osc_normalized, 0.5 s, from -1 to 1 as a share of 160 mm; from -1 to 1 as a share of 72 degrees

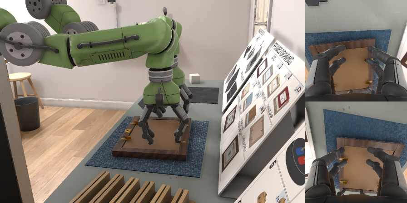R 562 -45 50, 4 -3 -100, -98 -20 -3, 54, tips 19 -35 147, 18 35 147, -18 35 146, -18 -33 146. L 548 128 51, 4 6 -100, 100 -5 4, 53, tips 18 35 146, 18 -34 147, -18 -35 147, -18 35 147. Base. Camera 725 -709 383, -26 91 -33, 96 26 -4

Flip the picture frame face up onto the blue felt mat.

[0.326, -0.262, 0.014, -0.084, -0.072, 0.256, 0.14, 0.000, 0.000, 0.000, 0.000, 0.000, 0.000, 0.000, 0.000, 0.000, 0.000, 0.000, 0.000, 0.308, 0.312, 0.019, 0.089, -0.063, -0.190, 0.14, 0.000, 0.000, 0.000, 0.000, 0.000, 0.000, 0.000, -0.001, -0.007, 0.000, 0.000, 0.000, 0.000, 0.000, 0.000]
